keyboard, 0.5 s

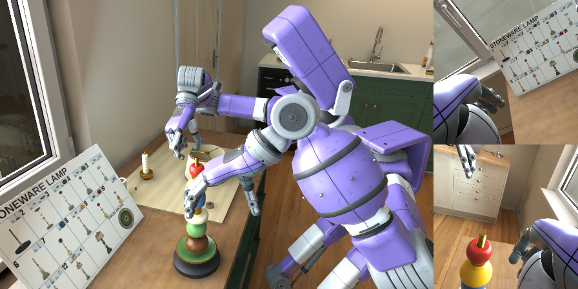R -61 399 753, 26 94 -21, -54 -4 -84, 32, tips 16 15 109, 15 80 112, 6 43 74, -10 40 66. L 23 360 475, 0 100 0, 100 0 -9, 96, tips 15 12 123, 21 -106 124, 4 -106 125, -13 -107 122. Base. Camera 722, 1 44 90, 100 -3 0

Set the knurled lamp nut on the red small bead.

R> d14 f72 w50 q19 j6 x6 thumb 1 5 -1 index 0 -3 1 middle 0 0 -1 ring 0 0 -2
